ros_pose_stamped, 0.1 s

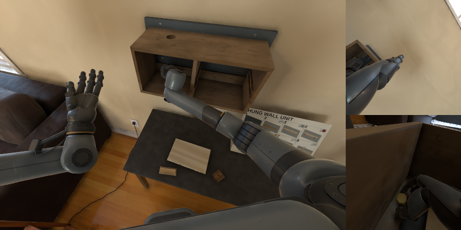R 782 -120 408, 72 -59 -38, 59 80 -11, 21, tips 18 23 124, 26 77 126, 6 44 75, -13 41 67. L 478 205 651, 44 -3 90, -90 6 44, 28, tips 58 -103 74, 33 -143 97, 6 -153 101, -22 -144 97. Base. Head -9 52. Camera 127 -9 869, 61 -10 -79, -15 -99 0
right_pose: {position: {x: 0.7824, y: -0.1200, z: 0.4079}, orientation: {x: 0.231, y: 0.796, z: -0.220, w: 0.514}}
right_gripper: {position: 0.0207}
right_thumb: {thumb_x: 0.0179, thumb_y: 0.0234, thumb_z: 0.1238}
right_index: {index_x: 0.0263, index_y: 0.0772, index_z: 0.1258}
right_middle: {middle_x: 0.0056, middle_y: 0.0440, middle_z: 0.0745}
right_ring: {ring_x: -0.0131, ring_y: 0.0406, ring_z: 0.0669}
left_pose: {position: {x: 0.4777, y: 0.2048, z: 0.6513}, orientation: {x: 0.164, y: 0.155, z: 0.666, w: 0.711}}
left_gripper: {position: 0.0280}
left_thumb: {thumb_x: 0.0584, thumb_y: -0.1033, thumb_z: 0.0737}
left_index: {index_x: 0.0333, index_y: -0.1427, index_z: 0.0966}
left_middle: {middle_x: 0.0056, middle_y: -0.1530, middle_z: 0.1013}
left_ring: {ring_x: -0.0218, ring_y: -0.1439, ring_z: 0.0968}
base: {forward: 0.0000, left: 0.0000, turn_left: 0.000}
head: {pan: -0.153, tilt: 0.902}

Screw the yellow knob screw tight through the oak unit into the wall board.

right_pose: {position: {x: 0.7838, y: -0.1191, z: 0.4258}, orientation: {x: 0.234, y: 0.794, z: -0.220, w: 0.516}}
right_gripper: {position: 0.0160}
right_thumb: {thumb_x: 0.0167, thumb_y: 0.0229, thumb_z: 0.1238}
right_index: {index_x: 0.0253, index_y: 0.0662, index_z: 0.1248}
right_middle: {middle_x: 0.0056, middle_y: 0.0440, middle_z: 0.0737}
right_ring: {ring_x: -0.0132, ring_y: 0.0406, ring_z: 0.0661}
left_pose: {position: {x: 0.4757, y: 0.2033, z: 0.6523}, orientation: {x: 0.164, y: 0.154, z: 0.666, w: 0.711}}
left_gripper: {position: 0.0282}
left_thumb: {thumb_x: 0.0581, thumb_y: -0.1037, thumb_z: 0.0738}
left_index: {index_x: 0.0328, index_y: -0.1419, index_z: 0.0974}
left_middle: {middle_x: 0.0056, middle_y: -0.1528, middle_z: 0.1015}
left_ring: {ring_x: -0.0217, ring_y: -0.1441, ring_z: 0.0971}
